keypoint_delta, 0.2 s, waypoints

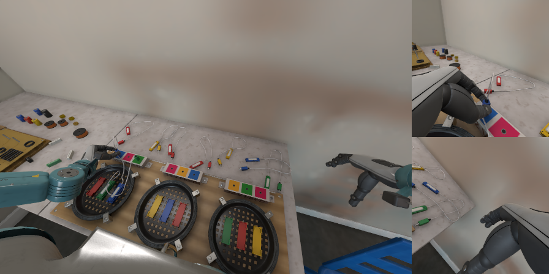R 400 388 174, 0 100 0, 10 0 99, 96, tips 15 -12 123, 21 106 124, 4 106 125. L -379 469 339, 34 72 61, 81 11 -58, 0, tips 17 -37 124, 18 -58 125, 7 -45 63. Base. Head 16 48. Camera 521, 0 74 67, 100 0 0

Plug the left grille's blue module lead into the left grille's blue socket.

R500499500t500500500i500500500 L503506499497500501497499501t501482493i501519492m500500500 B500500500 E499500
